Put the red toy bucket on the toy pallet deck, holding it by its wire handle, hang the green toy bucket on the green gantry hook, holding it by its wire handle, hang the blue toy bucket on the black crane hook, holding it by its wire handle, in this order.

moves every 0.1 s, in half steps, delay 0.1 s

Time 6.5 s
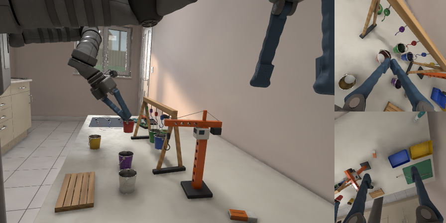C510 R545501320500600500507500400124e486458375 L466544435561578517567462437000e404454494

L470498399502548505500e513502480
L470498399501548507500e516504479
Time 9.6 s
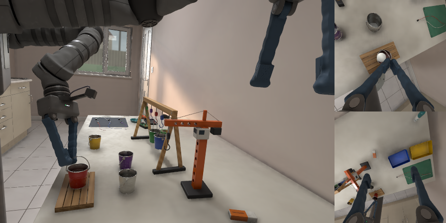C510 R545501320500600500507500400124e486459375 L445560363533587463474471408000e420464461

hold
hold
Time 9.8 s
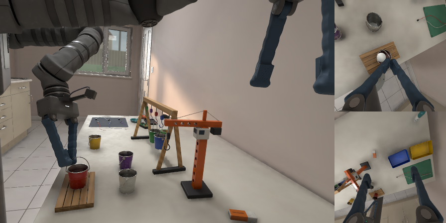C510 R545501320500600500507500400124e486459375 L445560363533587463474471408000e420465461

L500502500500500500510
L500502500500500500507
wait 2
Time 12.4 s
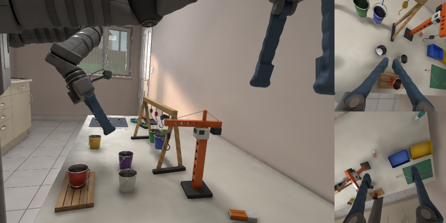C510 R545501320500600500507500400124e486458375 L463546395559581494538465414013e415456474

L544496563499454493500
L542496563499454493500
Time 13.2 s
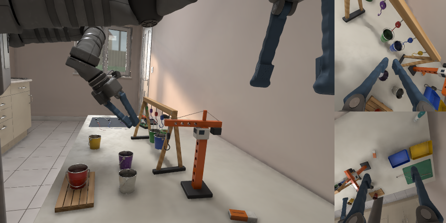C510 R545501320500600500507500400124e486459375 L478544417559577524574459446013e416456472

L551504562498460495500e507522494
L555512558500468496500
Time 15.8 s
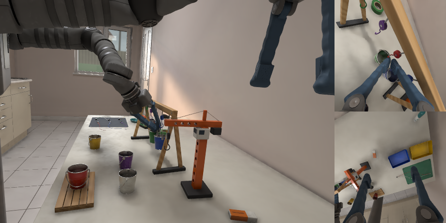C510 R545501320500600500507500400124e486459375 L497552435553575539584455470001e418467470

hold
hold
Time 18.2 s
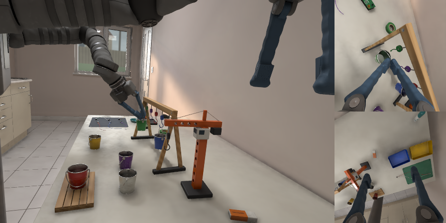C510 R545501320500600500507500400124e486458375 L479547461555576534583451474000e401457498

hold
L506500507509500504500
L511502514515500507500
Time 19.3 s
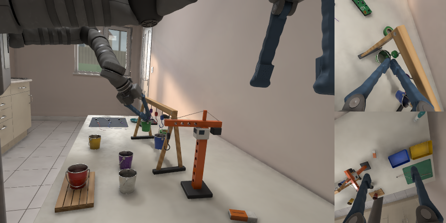C510 R545501320500600500507500400124e486459375 L485550465553575540585456471000e404458495

L501512503
hold
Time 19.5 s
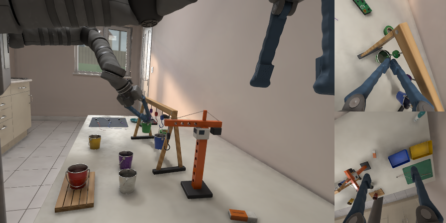C510 R545501320500600500507500400124e486459375 L485551465553575540585456471000e404459494

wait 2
L500500500500500500510
L500500500500500500507
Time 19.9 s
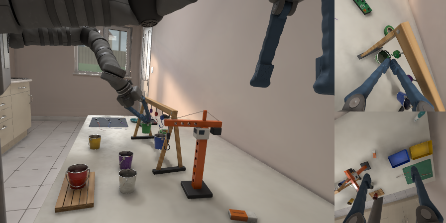C510 R545501320500600500507500400124e486459375 L485552466553575540585456471000e404460495

hold
hold
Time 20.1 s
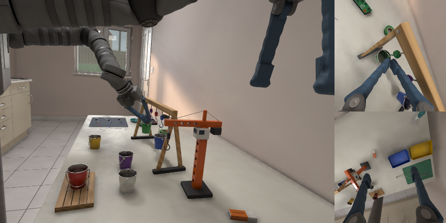C510 R545501320500600500507500400124e486459375 L485552466553575540585456471006e404460495

hold
hold
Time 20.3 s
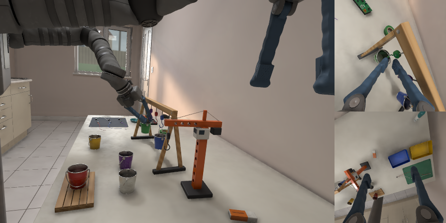C510 R545501320500600500507500400124e486459375 L485552466553575540585456471013e404460495

hold
hold
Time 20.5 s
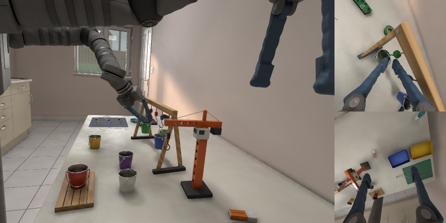C510 R545501320500600500507500400124e486459375 L485552466553575540585456471013e404460495

hold
L494492495
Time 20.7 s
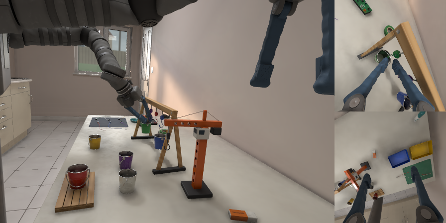C510 R545501320500600500507500400124e486459375 L485552466553575540585456471013e404460495

L485484489
L470472480
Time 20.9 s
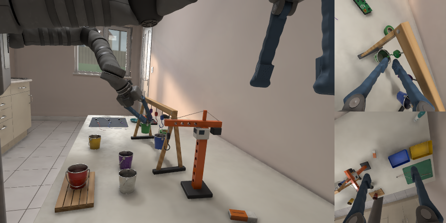C510 R545501320500600500507500400124e486459375 L484551465553575540585456471013e404459495

L457468474502502501500
L457474468507510503500
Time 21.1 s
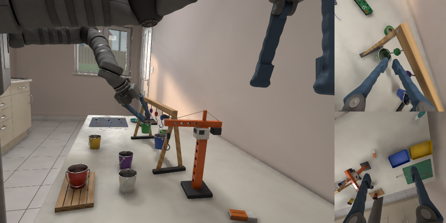C510 R545501320500600500507500400124e486459375 L482549463553575539585456471013e404457495

L467484466513520506500
L486494467518530508500
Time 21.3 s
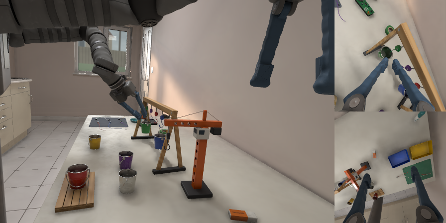C510 R545501320500600500507500400124e486458375 L478546461554574539584457467013e403454494

L500498470523536508500
L509500471522538510500
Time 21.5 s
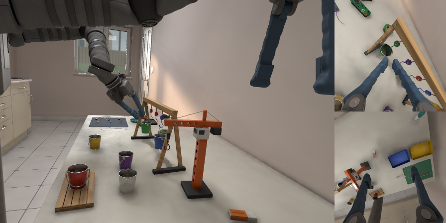C510 R545501320500600500507500400124e486458375 L477546458556574538581461457013e404452492

L512500473524538511500
L512500473524538511500
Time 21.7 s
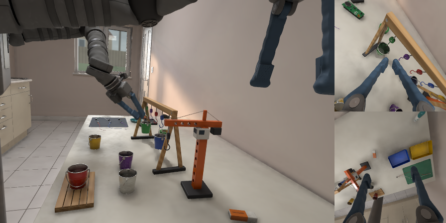C510 R545501320500600500507500400124e486458375 L478546455558572537577466445013e405450490

L512500473524538511500
L512500473522538510500
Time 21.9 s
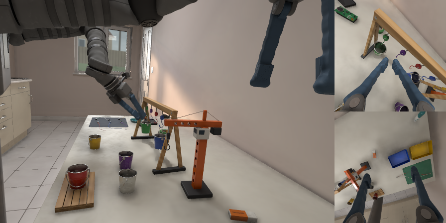C510 R545501320500600500507500400124e486459375 L479546453560572536571473435013e406449488

L512500473522538510500
L512500473523538508500
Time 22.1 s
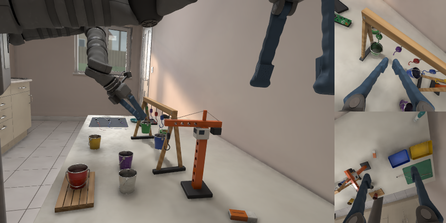C510 R545501320500600500507500400124e486459375 L480546451562571533564480426013e407447485

L512500473525538509500
L512500473525538509500
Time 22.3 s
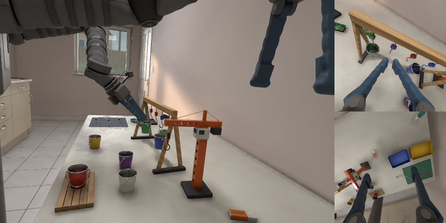C510 R545501320500600500507500400124e486459375 L481546448564571531555487418013e408446483

L511500470522538510500
L512500473522538510500
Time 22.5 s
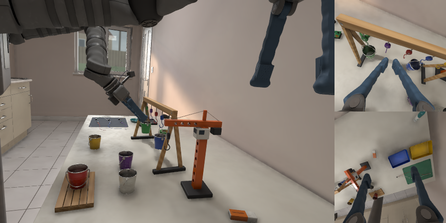C510 R545501320500600500507500400124e486459375 L482546446565570529546494411013e408444480

L512500473522538510500
L513502471524538511500
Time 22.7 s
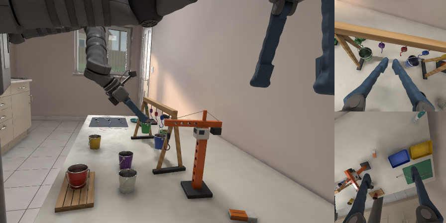C510 R545501320500600500507500400124e486459375 L483546444566570526536502407013e409443479

L510502472524538511500
L510500472524538511500
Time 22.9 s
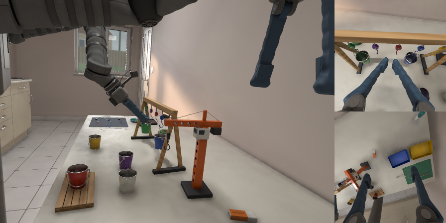C510 R545501320500600500507500400124e486459375 L484546441567570524525509404013e409441476

L510500472523538508500
L512500473523538508500e504490482
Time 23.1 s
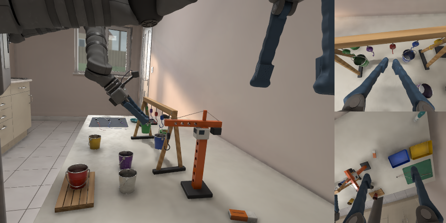C510 R545501320500600500507500400124e486459375 L485546439567571521513517402013e410440474

L512500473522538510500e502498490
L512500473524538511500e503504499
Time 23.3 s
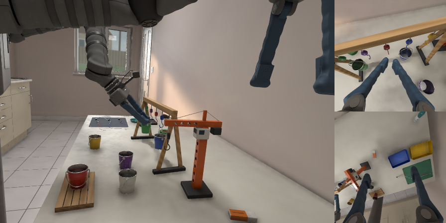C510 R545501320500600500507500400124e486459375 L486546436568571519502524403013e410439472

L510502472524538511500e502502495
L511502470522538510500e504504495
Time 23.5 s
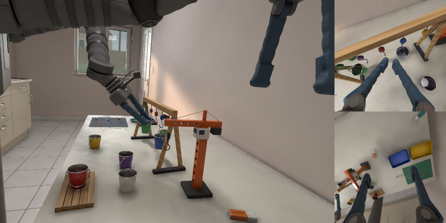C510 R545501320500600500507500400124e486459375 L487546434567572516490530405013e410439471

L512500473523536508500e503506499
L513500475521534507500e503514508
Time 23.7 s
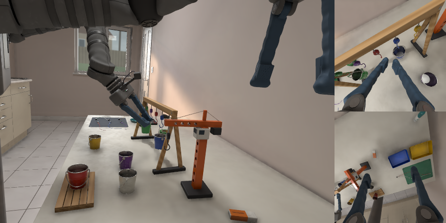C510 R545501320500600500507500400124e486459375 L488546432567573513479536409013e411439471

L513502480518530508500e504518511
L516502489513522506500
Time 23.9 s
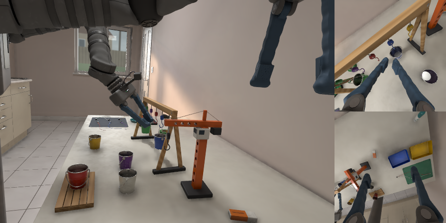C510 R545501320500600500507500400124e486459375 L489546430566574512469541414013e411440471

L516504494507516503500
L513502499504508502500
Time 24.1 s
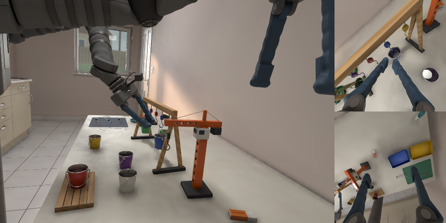C510 R545501320500600500507500400124e486459375 L490547429566575510463544418013e411441472

hold
hold
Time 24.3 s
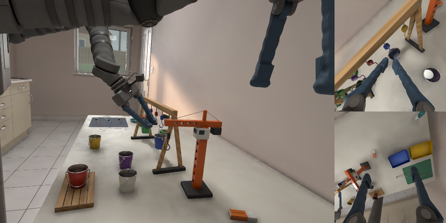C510 R545501320500600500507500400124e486459375 L492547429566575509461544419013e411442472

hold
L510502502
L520506504500502500500
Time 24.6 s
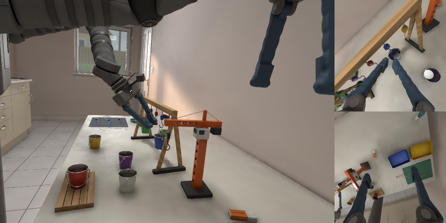C510 R545501320500600500507500400124e486459375 L492547429566575509461544420013e411442471

L530514507e509530510
L534520507e510546517
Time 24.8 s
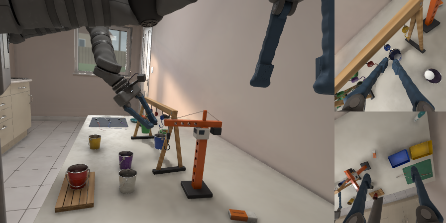C510 R545501320500600500507500400124e486459375 L493547429566575509460544420013e412442471

L532522506e511546516
L526522505
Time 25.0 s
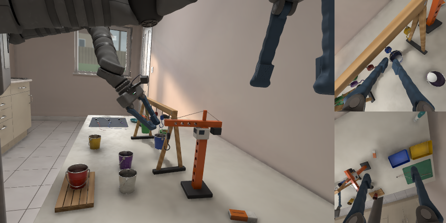C510 R545501320500600500507500400124e486459375 L496549429565575509460544420013e412446473

L516516503
L508510501
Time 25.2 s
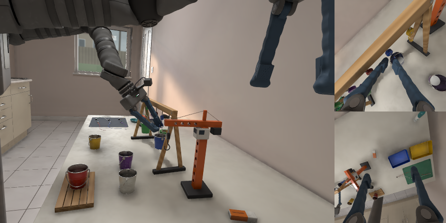C510 R545501320500600500507500400124e486459375 L499551430565575509460544420013e413449473

hold
L502502501
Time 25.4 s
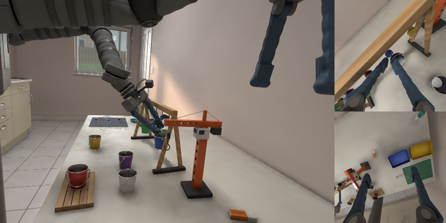C510 R545501320500600500507500400124e486459375 L499552430565575509460544420013e414450473

hold
L500500500500500500487
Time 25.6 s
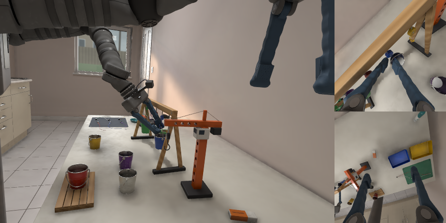C510 R545501320500600500507500400124e486459375 L500552430566575509460544420013e414451473

L500500500
hold
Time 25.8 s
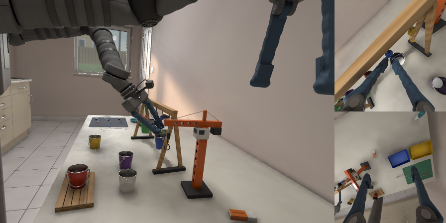C510 R545501320500600500507500400124e486459375 L500552430566575509460544420013e414451473

hold
hold
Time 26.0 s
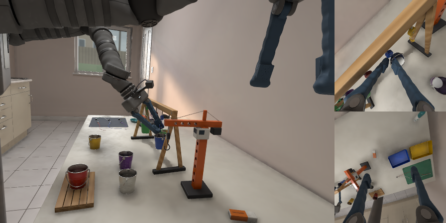C510 R545501320500600500507500400124e486459375 L500552430566575509460544420001e414451473

hold
hold
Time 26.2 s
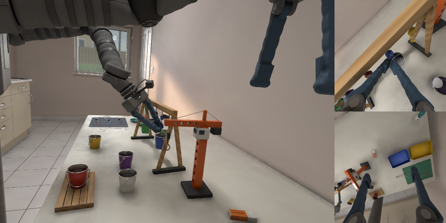C510 R545501320500600500507500400124e486459375 L500552430566575509460544420000e414451473

hold
L500494500
L498488499
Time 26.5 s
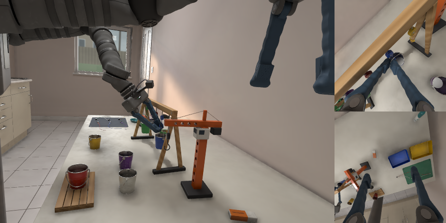C510 R545501320500600500507500400124e486459375 L500552430566575509460544420000e414451473

L496482500
L494482499
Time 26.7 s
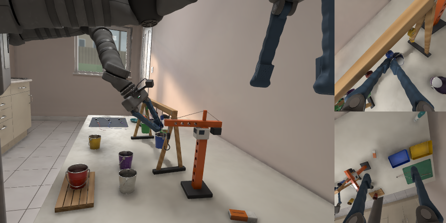C510 R545501320500600500507500400124e486459375 L499551430566575509460544420000e414450473

L488484497
L481488494
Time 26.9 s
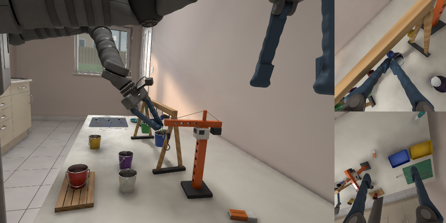C510 R545501320500600500507500400124e486459375 L499549430566575509460544420000e413449474

L470492484
L460494471500502500500
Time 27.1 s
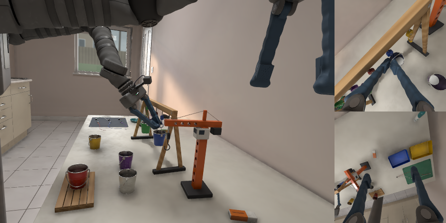C510 R545501320500600500507500400124e486459375 L497548429566575509460544420000e413447474

L460496443501508498500
L464496414502516496500
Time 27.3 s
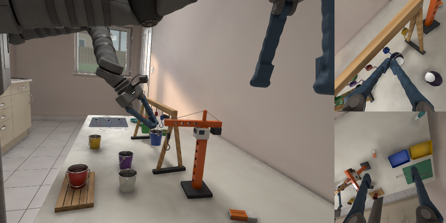C510 R545501320500600500507500400124e486459375 L494548427566575508459544420000e412446473

L481498391502524496500
L498498377502528496500e522524455
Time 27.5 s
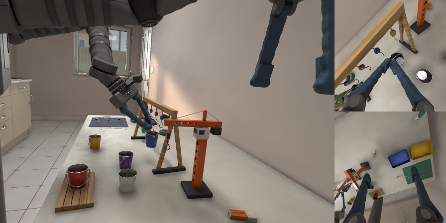C510 R545501320500600500507500400124e486458375 L491548419567574505456545423000e413445471

L511500371502532496500e524542460
L517500369500532496500e524544456
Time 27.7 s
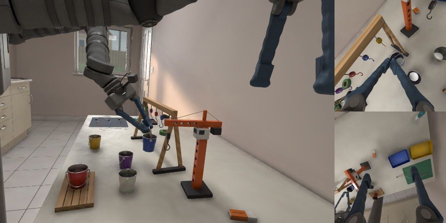C510 R545501320500600500507500400124e486459375 L491547409568574500450546427000e415446466

L519498368501532494500e522534446
L520498371501532494500e521540448
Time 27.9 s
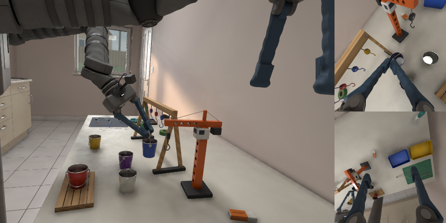C510 R545501320500600500507500400124e486459375 L493548398568573494444547432000e417450463

L525500384501530494500e519550458
L532500405500524496500e515550467
